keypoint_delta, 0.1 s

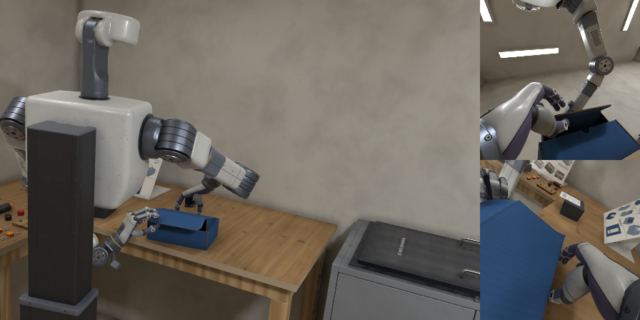R -128 725 1810, -5 98 -20, -95 2 31, 64, tips 15 7 124, 24 86 126, 6 87 125, -10 40 65, -21 39 59. L -226 682 1626, 88 -10 47, 4 99 14, 24, tips 15 -28 125, 23 -67 125, 6 -67 125, -10 -40 66, -21 -39 59. Base. Camera 1630, 3 26 97, 99 -10 0

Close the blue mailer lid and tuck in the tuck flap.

R500500500504500498495500501t500499500i500501500m500501500l500500500 L511498505500492500501509503t500495499i500504500m500504500r500500500l500500500 B500500500
